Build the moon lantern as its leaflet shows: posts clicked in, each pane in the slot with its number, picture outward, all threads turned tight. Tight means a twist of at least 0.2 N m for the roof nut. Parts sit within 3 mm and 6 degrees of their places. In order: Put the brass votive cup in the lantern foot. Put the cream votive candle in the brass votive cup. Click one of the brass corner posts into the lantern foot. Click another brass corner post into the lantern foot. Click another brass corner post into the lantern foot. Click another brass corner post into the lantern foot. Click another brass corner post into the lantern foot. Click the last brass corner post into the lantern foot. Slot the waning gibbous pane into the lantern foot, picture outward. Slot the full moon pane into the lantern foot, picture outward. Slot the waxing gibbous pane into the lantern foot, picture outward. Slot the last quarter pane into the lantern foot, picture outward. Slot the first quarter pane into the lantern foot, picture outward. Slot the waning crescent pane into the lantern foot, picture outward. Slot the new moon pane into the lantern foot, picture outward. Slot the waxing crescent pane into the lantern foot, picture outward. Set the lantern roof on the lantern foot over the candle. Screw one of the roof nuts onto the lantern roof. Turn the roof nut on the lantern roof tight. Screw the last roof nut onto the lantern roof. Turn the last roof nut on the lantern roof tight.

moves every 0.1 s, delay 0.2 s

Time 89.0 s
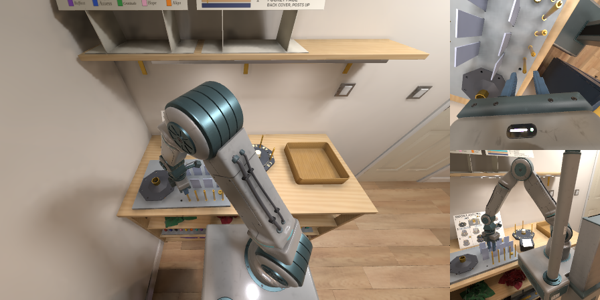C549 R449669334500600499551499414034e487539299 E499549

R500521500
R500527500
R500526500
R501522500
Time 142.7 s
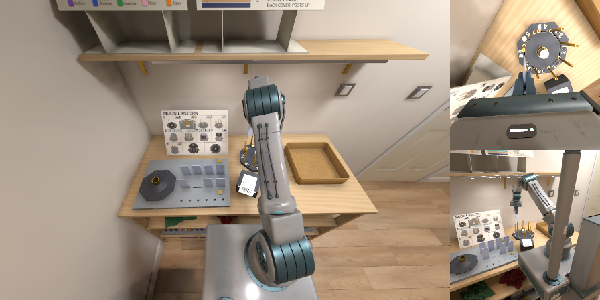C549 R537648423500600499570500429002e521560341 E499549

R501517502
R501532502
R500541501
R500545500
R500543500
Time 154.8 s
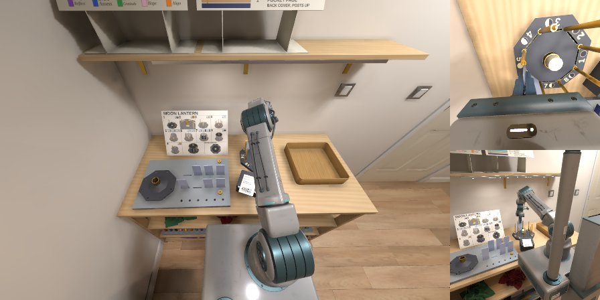C549 R552679429500600499498499400002e523583354 E499549

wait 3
R501502499
R500504499
R500506500
R500505500
R500505500
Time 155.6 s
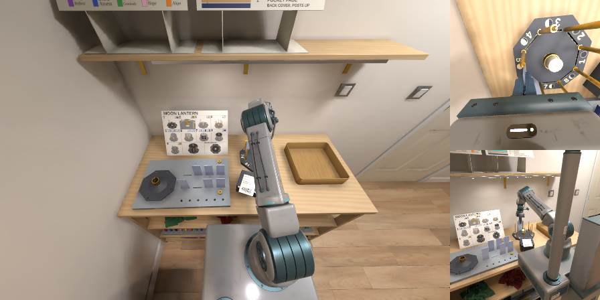C549 R552681428500600499498499400002e523583354 E499549

R500505499
R500506499
R500506499
R500505499
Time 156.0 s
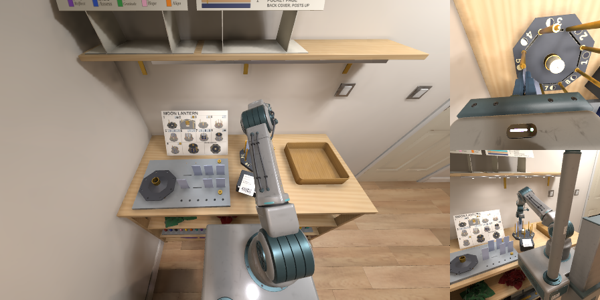C549 R552683428500600499498499400002e524584355 E499549

R500505499
R500503499499499500500
hold
hold
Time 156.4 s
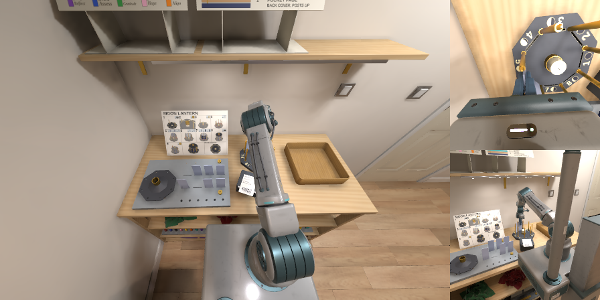C549 R552685428500600499498499400002e524585355 E499549

hold
R500501499500500500510
R500501499499500500508
hold
hold
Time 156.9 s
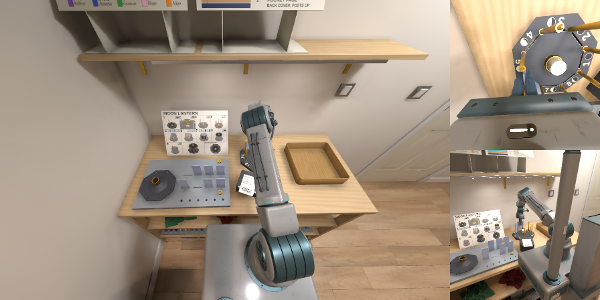C549 R552685428500600499499499400012e524585355 E499549

R500497500
R500493499
R500487500
R500480499
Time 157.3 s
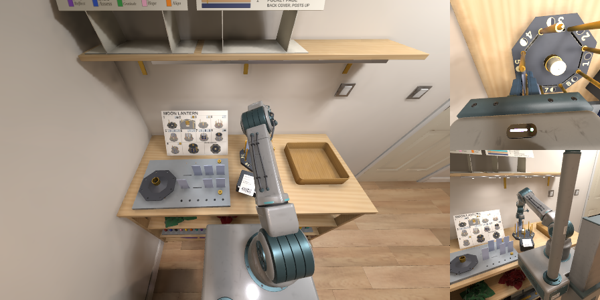C549 R552684428500600499499499400010e524585355 E499549

R499468499500500500514
R497455497
R488452489
R475462476
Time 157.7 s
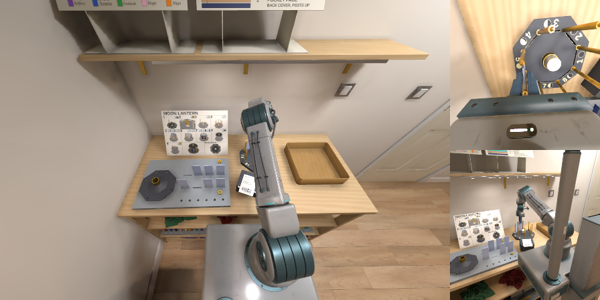C549 R552674428500600499499499400024e523578352 E499549

R463477465500500500506
R456490459
R454497457
R454500457
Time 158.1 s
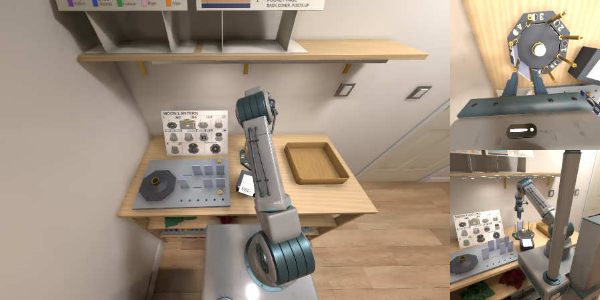C549 R538660415500600499499499400030e513561341 E499549

R454501457
R454501457
R454500457
R454500457e478484467
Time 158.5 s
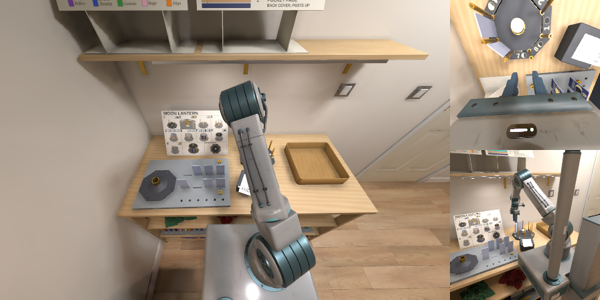C549 R521661400500600499499499400030e502551328 E499549

R455503459e480487469
R457506461e482490473
R464512467e485495482
R473519475e486502492
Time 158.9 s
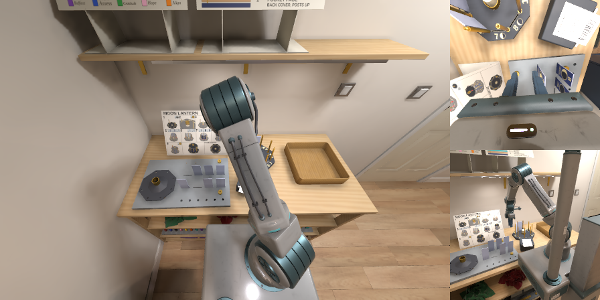C549 R502661383501600499499499400030e494544315 E499549

R483524485e489507501
R492523493e492509507
R498516498e496508507
Re499504504
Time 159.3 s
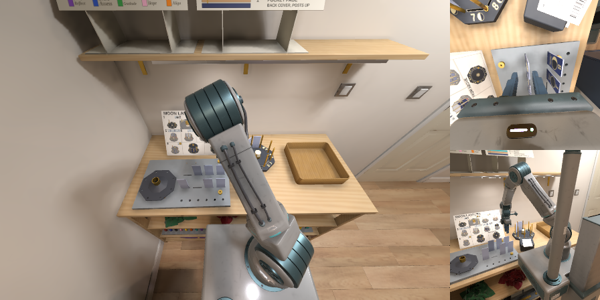C549 R492669374501600499500499400030e489546314 E499549

hold
R500500500
hold
R500506500500499501500
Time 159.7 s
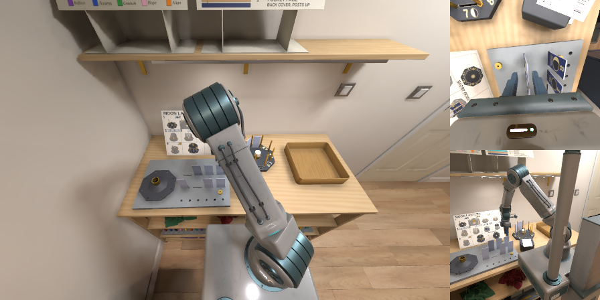C549 R491671374501600498500498400030e489547315 E499549

R499514500
R499522500
R499525500
R500523500
